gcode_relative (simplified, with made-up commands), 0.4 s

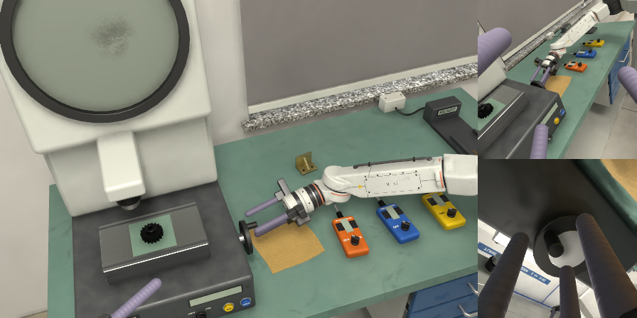R 709 -365 84, 62 75 -21, -14 -16 -98, 55. L 608 76 378, -15 -98 -12, -99 16 -6, 116. Camera 285 349 1048, 40 -63 -66, -87 -48 -7

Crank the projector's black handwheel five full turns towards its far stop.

T1 G91 G1 X4.4 Y3.5 Z-0.2 A0.0 B-0.4 C0.2 S13.4
T2 G91 G1 X-0.3 Y0.4 Z0.1
